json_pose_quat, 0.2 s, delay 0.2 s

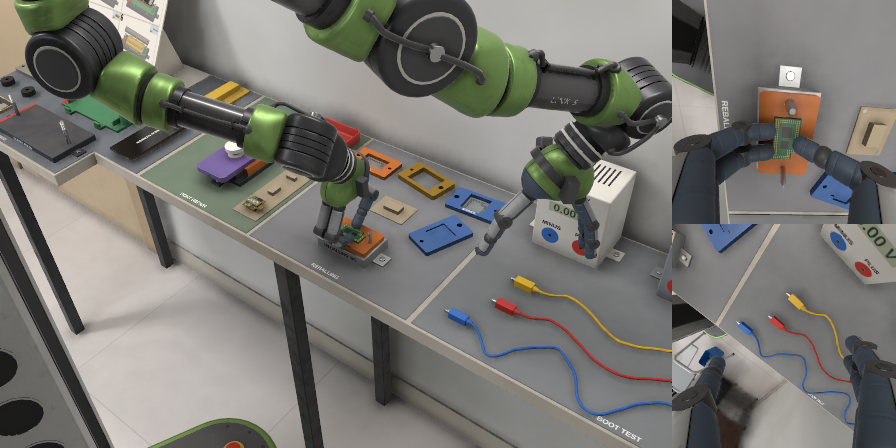R 580 -238 133, -14 1 -99, 93 -34 -14, 126, tips 0 -75 146, 12 74 147, -12 74 147. L 420 22 28, 4 2 -100, 91 40 4, 16, tips 0 17 129, 12 -16 130, -12 -16 131. Base. Camera 52 -788 807, 30 70 -65, 89 -44 -7
{"right": {"position": [0.580, -0.238, 0.133], "rotation": [0.045, -0.817, -0.572, 0.056], "gripper": 0.126, "thumb": [0.000, -0.075, 0.146], "index": [0.012, 0.074, 0.147], "middle": [-0.012, 0.074, 0.147]}, "left": {"position": [0.420, 0.022, 0.028], "rotation": [0.010, 0.546, 0.838, 0.017], "gripper": 0.016, "thumb": [0.000, 0.017, 0.129], "index": [0.012, -0.016, 0.130], "middle": [-0.012, -0.016, 0.131]}, "base": [0.000, 0.000, 0.000]}

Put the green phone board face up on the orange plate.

{"left": {"position": [0.420, 0.022, 0.034], "rotation": [0.008, 0.546, 0.838, 0.013], "gripper": 0.036, "thumb": [0.000, 0.030, 0.130], "index": [0.012, -0.029, 0.131], "middle": [-0.012, -0.030, 0.132]}}
